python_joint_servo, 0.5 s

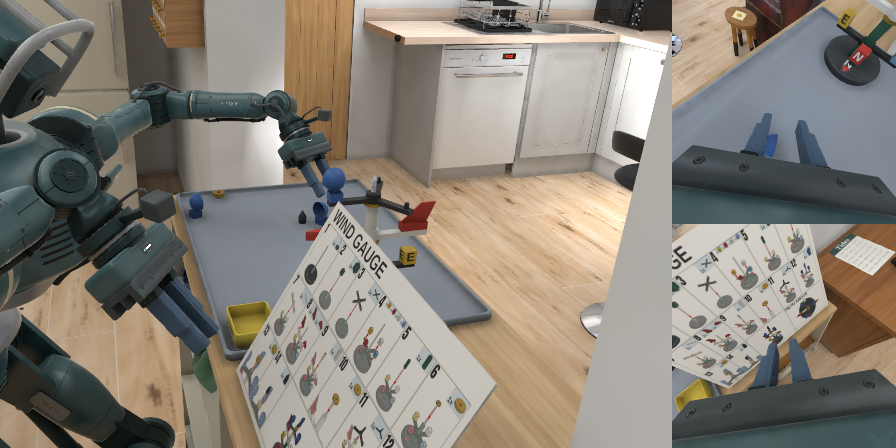R joints 141 82 -106 133 -98 90 58, 403 -341 1046, 66 -12 -74, -17 -98 0, 16. L joints 105 81 -99 94 -66 58 -32, 520 397 929, 52 -43 -74, -64 -77 0, 35. Torso joints 267. Base. Camera 540 -933 1450, 0 91 -41, 100 2 4
right.servo_j([2.464, 1.438, -1.847, 2.317, -1.705, 1.564, 1.013])
right.gripper.move(0.016)
left.servo_j([1.826, 1.418, -1.734, 1.637, -1.150, 1.006, -0.565])
left.gripper.move(0.035)
torso.move(0.267)
base.move(0.000, 0.000, 0.000)

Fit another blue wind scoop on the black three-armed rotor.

left.servo_j([1.788, 1.422, -1.732, 1.561, -1.075, 1.031, -0.721])
